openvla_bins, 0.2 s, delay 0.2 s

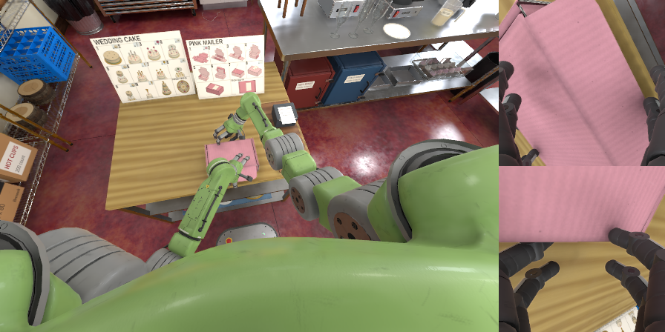R -135 -136 883, -56 49 67, -69 17 -70, 51, tips 18 -33 147, 18 34 147, -18 33 147, -18 -33 147. L -51 23 808, 16 1 99, -39 92 5, 126, tips 18 74 147, 18 -74 147, -18 -74 147, -18 76 145. Base. Camera 1597, 2 -41 -91

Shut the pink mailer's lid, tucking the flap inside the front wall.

128 128 128 128 128 128 97 128 128 128 128 128 128 128 128 128 128 128 128 127 129 130 136 131 127 255 128 128 128 128 128 128 128 128 128 128 128 128 128 128 128
